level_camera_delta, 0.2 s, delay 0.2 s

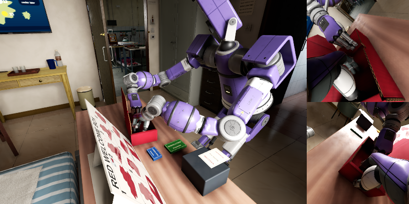R -110 461 781, -11 99 1, 38 5 -92, 4, tips 17 45 123, 23 65 124, 7 64 123, -11 43 56. L -84 473 635, -28 95 -14, 46 0 -89, 56, tips 15 -11 125, 24 -82 126, 6 -82 125, -10 -40 66. Base. Camera 1254, -1 43 90, 100 2 0

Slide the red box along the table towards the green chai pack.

R500500500500500500496t499520490i499491497m499492497r500500500 L500500500500500500501t500500499i500500500m500500500r500500500 B501503500
